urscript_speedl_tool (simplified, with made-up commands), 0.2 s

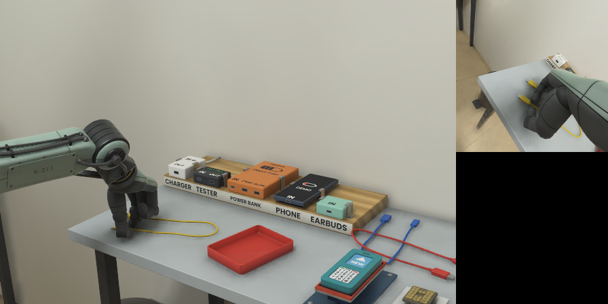R -217 545 1120, 0 100 0, 23 0 97, 5, tips 22 38 129, 24 73 130, 8 52 90, -13 48 80. Base. Camera 543, -1 32 95, 100 3 0

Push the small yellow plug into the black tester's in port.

speedl(in_tool([0.000, 0.000, 0.000, 0.00, 0.00, 0.00]), a=5)
rq_move(248)
set_thumb([0.006, 0.014, 0.000])
set_index([0.004, -0.017, -0.001])
set_middle([0.000, 0.000, 0.000])
set_ring([0.000, 0.000, 0.000])
set_base([0.000, 0.000, 0.00])
